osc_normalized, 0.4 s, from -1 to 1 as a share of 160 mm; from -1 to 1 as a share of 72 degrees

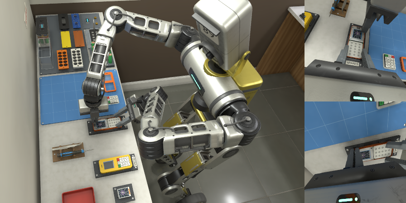R 465 -115 27, 0 0 -100, -100 9 0, 3. L 371 -85 29, 76 -7 -64, -9 -100 0, 40. Base. Camera 572 534 1006, -30 -54 -78, -93 34 12

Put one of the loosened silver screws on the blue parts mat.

[0.003, 0.003, 0.034, 0.000, 0.000, 0.000, 1.00, 0.000, 0.000, 0.000, 0.000, 0.000, 0.000, 0.27, 0.000, 0.000, 0.000]
